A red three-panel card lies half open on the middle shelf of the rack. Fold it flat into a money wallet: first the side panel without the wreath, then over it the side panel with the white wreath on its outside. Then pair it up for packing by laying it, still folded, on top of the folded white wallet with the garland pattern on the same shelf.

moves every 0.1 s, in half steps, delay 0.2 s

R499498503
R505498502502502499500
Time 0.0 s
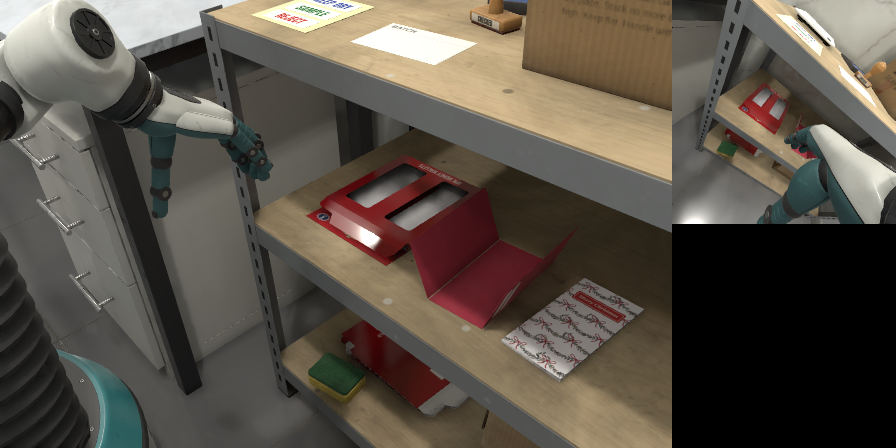C535 R453594406500600500576500565096t515488623i521606624m504606625r487607622l472604602e404553315

R515498500503508497500
R536500497508516494500
R561502495513526490500
R587502488516536486500
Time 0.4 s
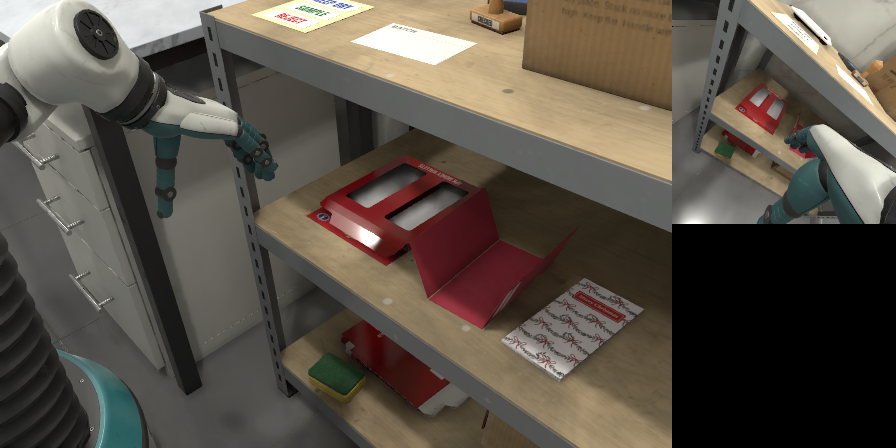C535 R455594405501600501578498563096t515488623i521606624m504606625r487607622l472604602e404552315

R605504485521544484500
R617504477524548481500
R619504472528548479500
R619506468530548478500
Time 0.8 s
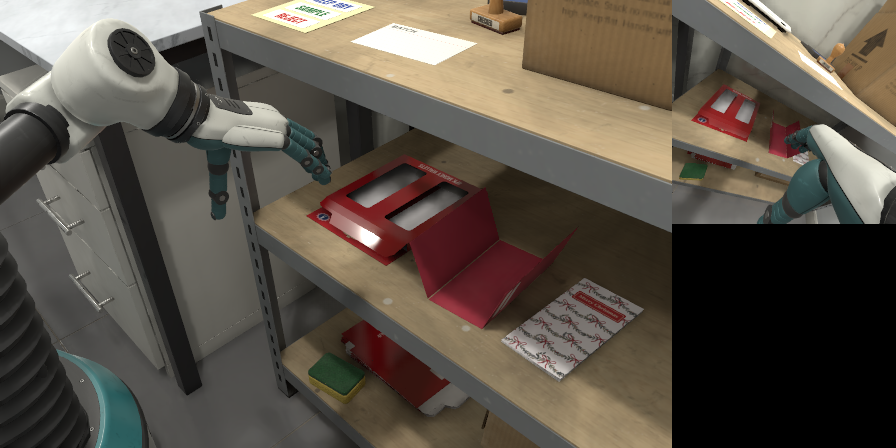C535 R473595403511599512590485541096t515488623i521606624m504606625r487607622l472604602e404555317

R617510462530548478500
R615516458532546477500
R612524457532544477500
R601530460532540477500
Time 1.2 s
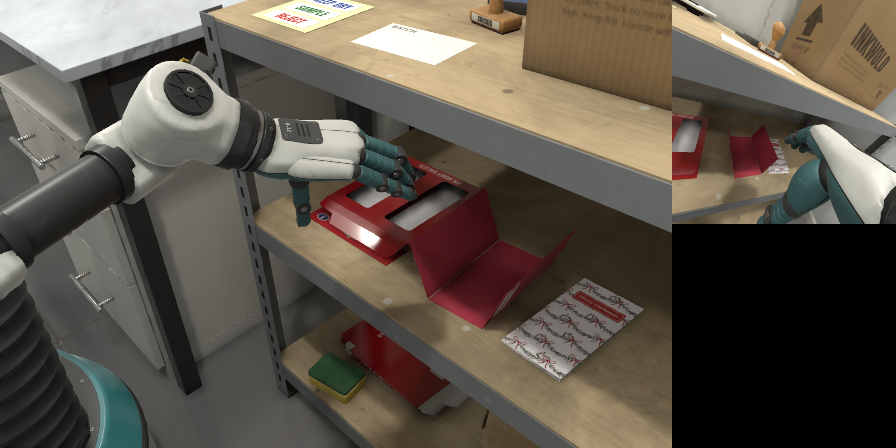C535 R496597397529593524595468507096t515488623i521606624m504606625r487607622l472604602e404563324

R584534468529534481500
R562532477524526485500
R540524487516518491500
R521514493509510496500
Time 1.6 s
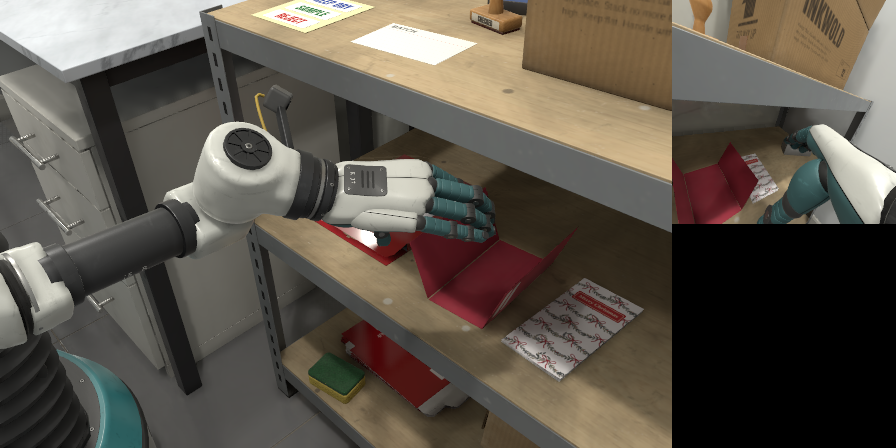C535 R516603391547582532588458477096t515488623i521606624m504606625r487607622l472604602e404571334

R507504497
hold
hold
hold
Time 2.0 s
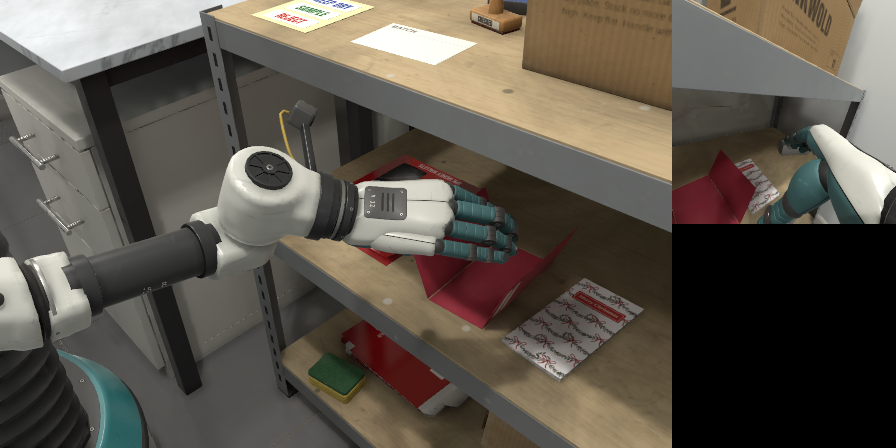C535 R520606389551579534585458469096t515488623i521606624m504606625r487607622l472604602e406574340

hold
R497494499
R496492500
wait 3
R498500501
R498512501e502512499
R497528499e505526496
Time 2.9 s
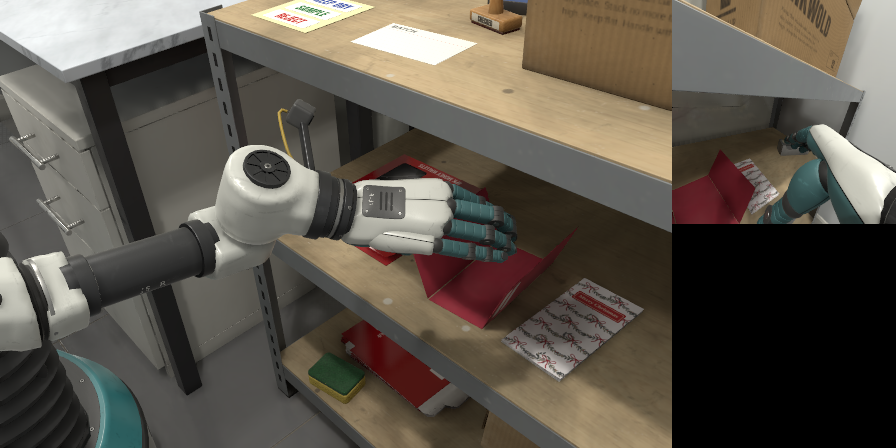C535 R520605389551579534585458469096t515488623i521606624m504606625r487607622l472604602e405574339

R497546499e507540490
R497554499498500501500e509546490
R497558499e509548490
R497554499e510546489
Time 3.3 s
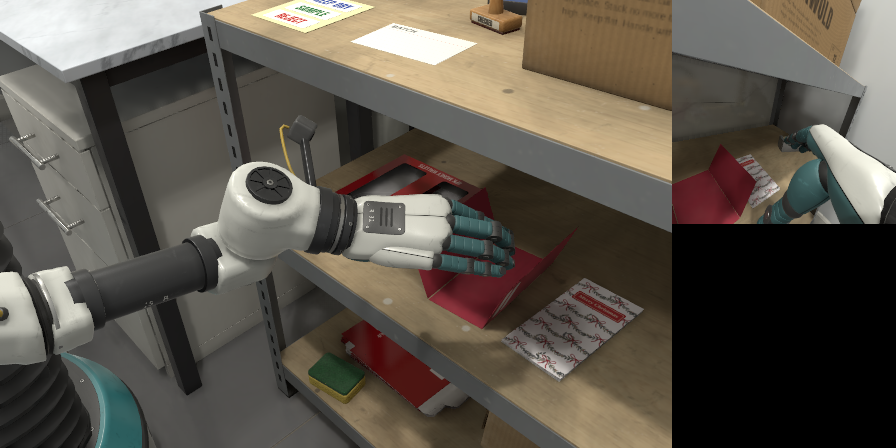C535 R520611389551579534585458469096t515488623i521606624m504606625r487607622l472604602e406578339

R498546501e511542486
R498540501e512540484
R498542501e515538485
R498542501500500500500e516536482
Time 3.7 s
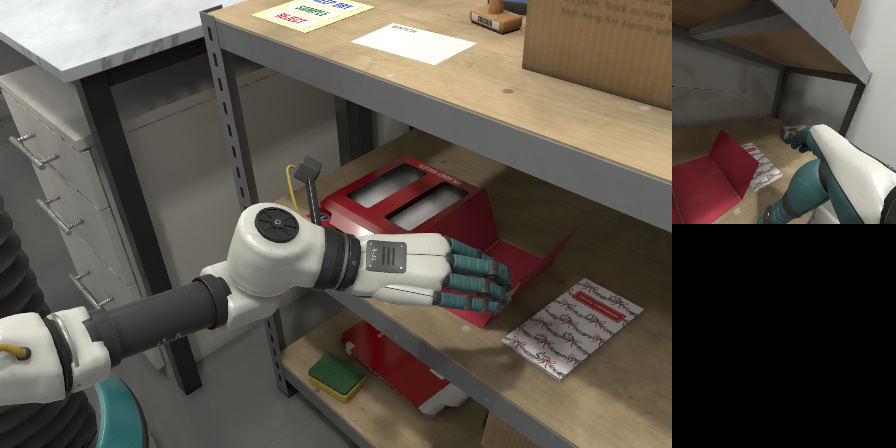C535 R520623389551580533586458469096t515488623i521606624m504606625r487607622l472604602e407587337

R498544501e518536481
R498540501e521530478
R500536500e523526477
R500528500502500499500e528514475
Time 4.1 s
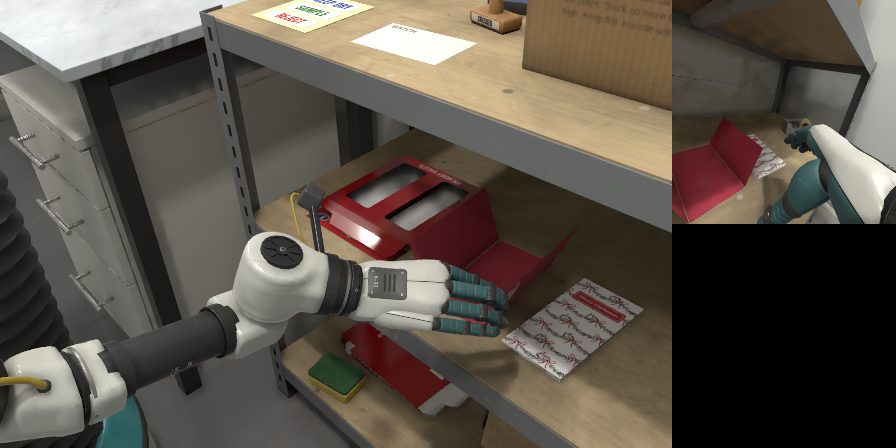C535 R520632389551580533586458469096t515488623i521606624m504606625r487607622l472604602e410594333

R501516502e532500473
R499500503501500497500e524492481
R499490503501500497500e510496493
hold
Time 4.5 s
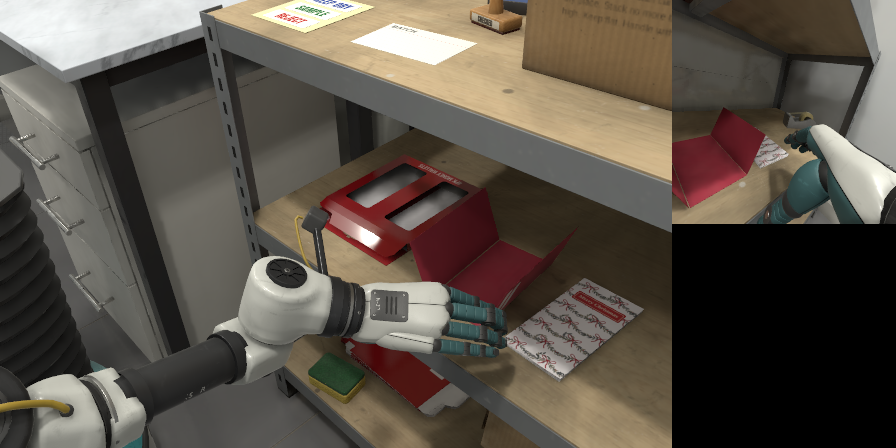C535 R520639389551579534586459469096t515488623i521606624m504606625r487607622l472604602e415597328

hold
hold
hold
R510498507498498495500
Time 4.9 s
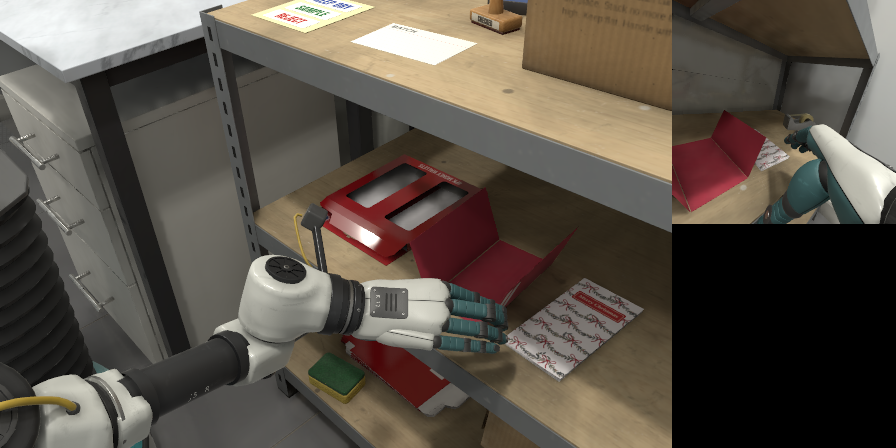C535 R520638389552579534585458469096t515488623i521606624m504606625r487607622l472604602e417595326

R525498517497494488500
R548500534494492481500
R559502546493488475500
R554502544492490477500
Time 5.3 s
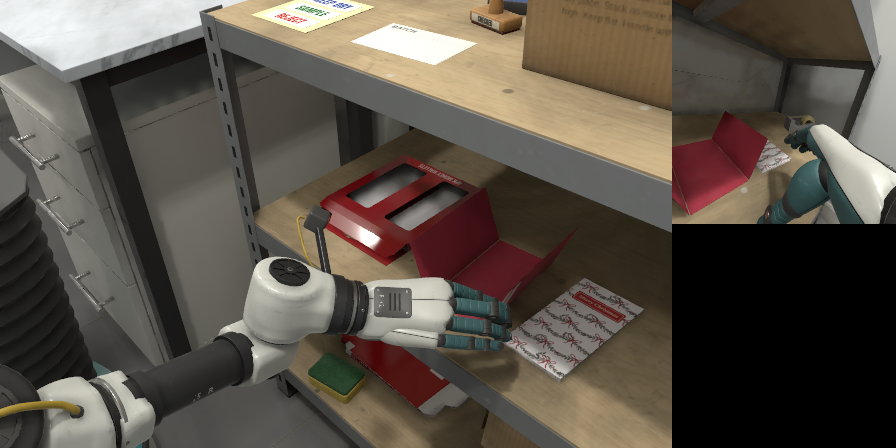C535 R522638391554577534584455470096t515488623i521606624m504606625r487607622l472604602e416599329

R538502532495492483500
R521498517
hold
hold
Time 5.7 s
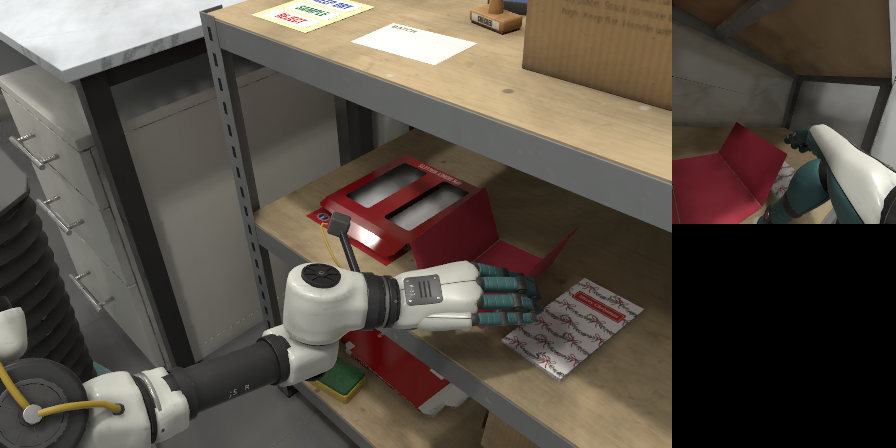C535 R533639399562571534579442478096t515488623i521606624m504606625r487607622l472604602e418611343

hold
R504500505
R512504512
R520512522
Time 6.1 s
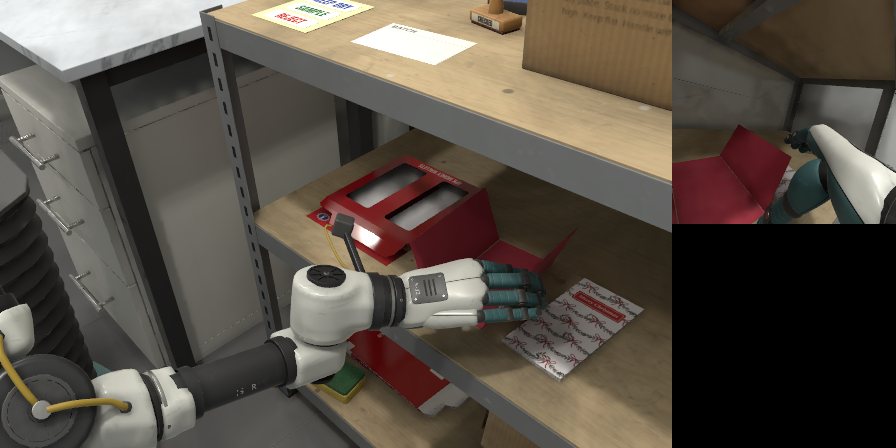C535 R534639399562570535578441479096t515488623i521606624m504606625r487607622l472604602e419611344

R525516528498498501500
R521516528494496501500
R513510525489494500500
R506504519480490500500
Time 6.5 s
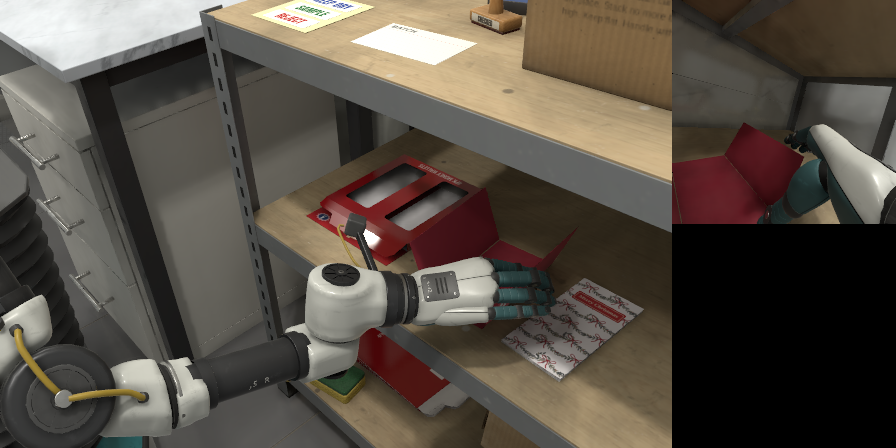C535 R539642404562570535578441480096t515488623i521606624m504606625r487607622l472604602e420614351

R502504519474488500500
R500504520469490498500
R498502520466494497500
R495498518468498501500t499498499
